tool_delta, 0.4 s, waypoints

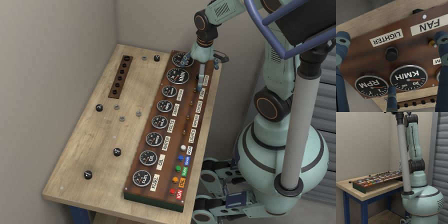R 175 987 1066, 0 100 3, -89 1 -46, 141, tips 0 -78 148, 68 39 148, -68 39 148. Camera 1084, 4 75 66, 100 -5 0

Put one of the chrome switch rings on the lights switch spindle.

R501502498500500500494t500506499i495497498m504497498
